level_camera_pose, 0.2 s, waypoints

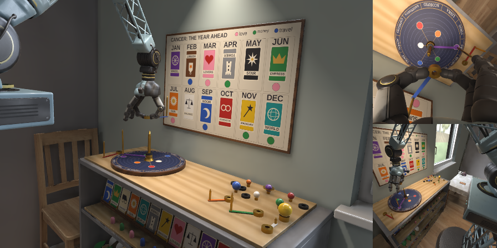R -174 194 1280, -1 100 4, -96 -2 26, 22, tips 0 -24 157, 30 95 176, 0 21 159, -30 95 176. Camera 1301, 1 16 99, 100 -5 0
R457549570499600504404498526022t500500500i500500500m500500500r500500500

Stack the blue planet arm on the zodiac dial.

R460551566499600503404498526007t500518491m500471483
